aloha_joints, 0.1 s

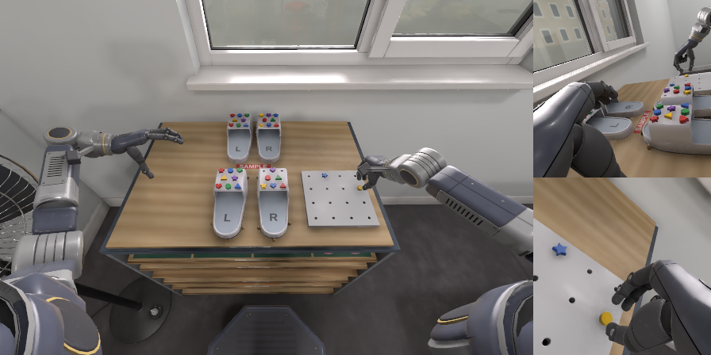R joints 72 73 -100 97 50 -50 37, 523 -318 67, 2 0 -100, 100 0 2, 23, tips 15 28 125, 24 65 126, 6 65 126, -9 40 66, -22 39 59. L joints 49 58 -38 43 105 -99 -66, 543 297 156, -8 -65 -76, -52 68 -52, 96, tips 15 23 117, 21 -116 118, 4 -117 119, -12 -117 115, -28 -114 95. Torso joints 542. Base. Head 0 52. Camera 109 0 623, 61 0 -79, 0 -100 0
[0.847, 1.008, -0.665, 0.742, 1.834, -1.732, -1.145, 1.00, 0.015, 0.023, 0.117, 0.021, -0.116, 0.118, 0.004, -0.117, 0.119, -0.012, -0.117, 0.115, -0.028, -0.114, 0.095, 1.259, 1.281, -1.747, 1.701, 0.873, -0.873, 0.650, 0.23, 0.015, 0.028, 0.125, 0.024, 0.065, 0.126, 0.006, 0.065, 0.126, -0.009, 0.040, 0.066, -0.022, 0.039, 0.059, 0.542, 0.000, 0.000, 0.000, -0.003, 0.906]

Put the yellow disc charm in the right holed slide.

[0.847, 1.009, -0.665, 0.743, 1.834, -1.733, -1.144, 1.00, 0.015, 0.023, 0.117, 0.021, -0.117, 0.117, 0.004, -0.117, 0.119, -0.012, -0.117, 0.115, -0.028, -0.114, 0.095, 1.258, 1.275, -1.761, 1.693, 0.862, -0.859, 0.656, 0.24, 0.015, 0.027, 0.125, 0.024, 0.066, 0.126, 0.006, 0.065, 0.125, -0.009, 0.040, 0.066, -0.021, 0.039, 0.060, 0.542, 0.000, 0.000, 0.000, -0.003, 0.907]
